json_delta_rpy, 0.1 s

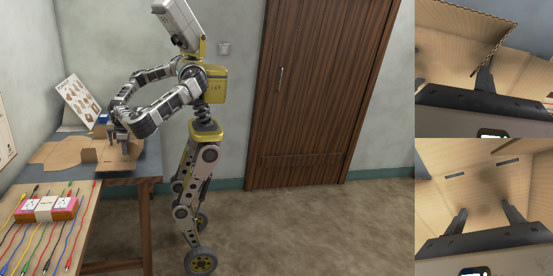R 414 -31 15, 0 0 -100, -100 -2 0, 77. L 369 133 43, 0 0 -100, -1 100 0, 0. Base. Camera 192 1317 657, -17 -89 -41, -99 16 5

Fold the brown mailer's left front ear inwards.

{"right": {"grip": 0.71}, "left": {"position": {"x": 18.6, "y": 5.8, "z": 6.6}, "grip": 0.36}}
